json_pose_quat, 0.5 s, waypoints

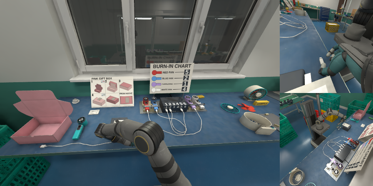R 387 192 20, 43 -38 -82, -66 -75 0, 16, tips 14 20 90, 14 59 92, 6 37 62. Base. Camera 29 156 617, 85 -4 -53, -4 -100 0
{"arm": {"position": [0.387, 0.192, 0.020], "rotation": [0.106, 0.893, -0.334, 0.281], "gripper": 0.016, "thumb": [0.014, 0.020, 0.090], "index": [0.014, 0.059, 0.092], "middle": [0.006, 0.037, 0.062]}, "base": [0.000, 0.000, 0.000]}

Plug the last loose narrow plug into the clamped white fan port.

{"arm": {"position": [0.394, 0.183, -0.002], "rotation": [0.105, 0.894, -0.333, 0.282]}}
